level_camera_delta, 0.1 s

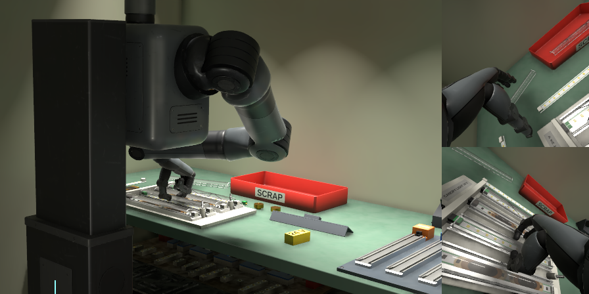R -115 440 1737, -5 100 -5, 78 7 62, 13, tips 17 26 108, 26 65 109, 6 45 64, -14 43 57. L -123 345 1995, 1 100 0, -73 1 -68, 96, tips 17 13 122, 29 -106 123, 6 -107 125, -18 -107 121. Base. Camera 1331, 0 16 99, 100 -2 0

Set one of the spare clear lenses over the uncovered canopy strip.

R498500502504500497487t501507497i500492496m500500500r500500500 L500500500t500500500m500500500 B500500500
